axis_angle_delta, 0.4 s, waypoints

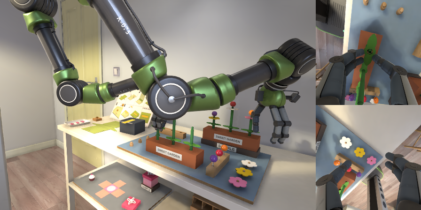R 544 -489 947, 0 0 -100, -62 -78 0, 79, tips 0 -49 146, 12 47 147, -12 47 147. L 466 -100 893, -1 9 -100, 96 27 1, 17, tips 0 17 145, 12 -17 146, -12 -17 146. Camera -75 -640 1114, 68 71 -16, 72 -69 3

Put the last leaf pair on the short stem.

right position: 0.0 0.0 0.0; gripper: 8.0; thumb: 0.0 0.0 0.0; index: 0.0 0.0 0.0; middle: 0.0 0.0 0.0
left position: 0.0 0.1 -0.5; gripper: 0.2; thumb: 0.0 -0.4 -0.1; index: 0.0 0.3 -0.1; middle: 0.0 0.4 -0.1
